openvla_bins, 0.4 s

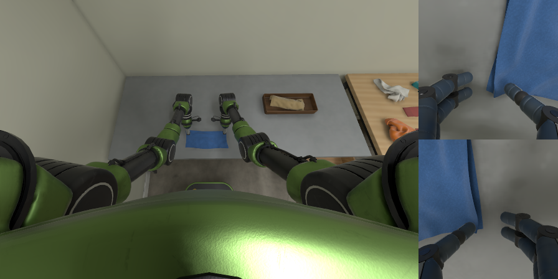R 96 -79 1014, 0 29 96, 0 -96 29, 34, tips 0 -26 146, 12 25 147, -12 25 147. L -132 -77 1013, 0 28 96, 3 96 -28, 43, tips 0 31 145, 12 -29 147, -12 -29 147. Base. Head 0 69. Camera 1759, 0 -36 -93

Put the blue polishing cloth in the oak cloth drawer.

137 115 100 157 135 151 68 128 128 128 128 128 128 128 128 128 129 116 102 153 120 103 89 128 128 128 128 128 128 128 128 128 128 128 128 128 128
